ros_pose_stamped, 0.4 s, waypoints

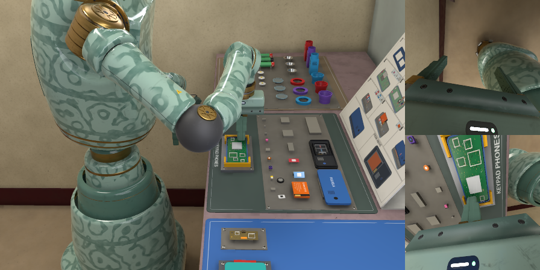R 399 -140 831, 0 -1 -100, -100 1 0, 0. L 169 309 570, -1 -1 -100, 1 -100 1, 110. Base. Camera 366 -1147 1433, -6 86 -51, 100 5 -4
right_pose: {position: {x: 0.3993, y: -0.1395, z: 0.8312}, orientation: {x: 0.704, y: -0.710, z: 0.002, w: 0.003}}
right_gripper: {position: 0.0000}
left_pose: {position: {x: 0.1686, y: 0.3089, z: 0.5704}, orientation: {x: 1.000, y: 0.006, z: -0.003, w: 0.003}}
left_gripper: {position: 0.1100}
base: {forward: 0.0000, left: 0.0000, turn_left: 0.000}

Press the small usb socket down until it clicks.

right_pose: {position: {x: 0.3983, y: -0.1394, z: 0.8176}, orientation: {x: 0.703, y: -0.711, z: 0.000, w: 0.006}}
right_gripper: {position: 0.0001}
left_pose: {position: {x: 0.1693, y: 0.3089, z: 0.5702}, orientation: {x: 1.000, y: 0.006, z: -0.004, w: 0.003}}
base: {forward: 0.0000, left: 0.0001, turn_left: 0.000}
